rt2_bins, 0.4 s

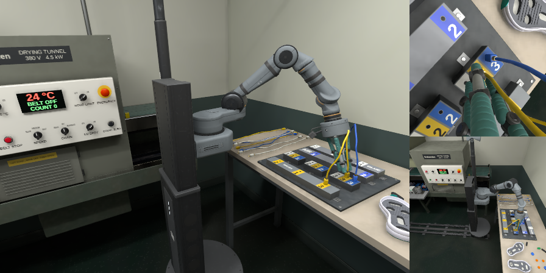R 489 -372 926, 1 -39 -92, 1 -92 39, 24. Base. Camera -355 -874 1385, 39 86 -34, 90 -43 -5

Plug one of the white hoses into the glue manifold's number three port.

0 128 153 185 127 142 139 196 128 128 128
